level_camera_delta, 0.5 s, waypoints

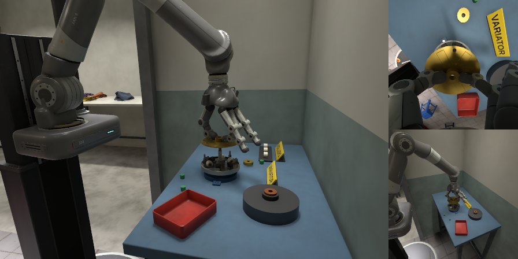R 73 237 742, 2 100 -1, 71 -2 -71, 22, tips 0 -25 158, 30 119 162, 0 20 160, -30 112 167. Base. Camera 361, -1 26 97, 100 4 0

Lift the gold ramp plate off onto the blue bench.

R491488587500424500485t500508496i500504496m500486493r500500500 B500500500
